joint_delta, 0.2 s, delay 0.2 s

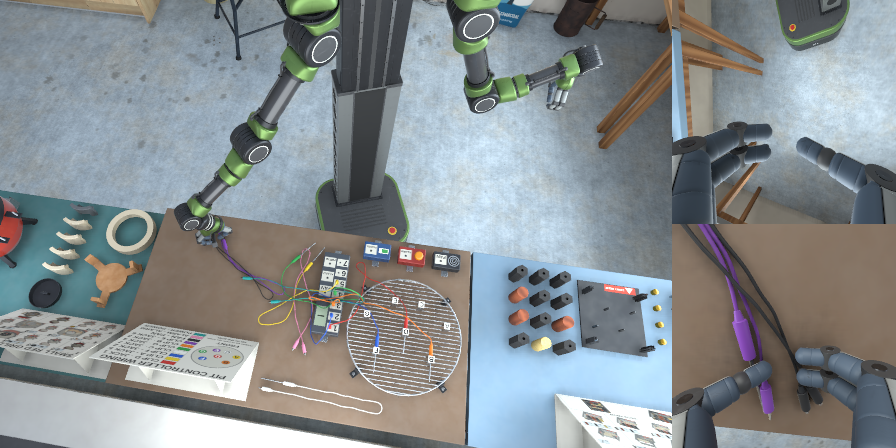R joints 67 35 27 7 -92 13, 281 -682 856, 2 -17 -99, 14 -98 17, 22, tips 0 -20 130, 12 19 130, -12 19 130. L joints 86 15 100 -26 -111 -117, 99 662 1091, 24 -18 -96, -91 30 -28, 23, tips 0 21 129, 12 -20 131, -12 -19 131. Torso joints 823. Base. Camera 988 -344 2389, -40 8 -91, 20 98 0

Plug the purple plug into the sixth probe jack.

R505446597498457501501t500499500i500501500m500500500 L500500500499499500500t500501501i500499500m500499500 B500500500
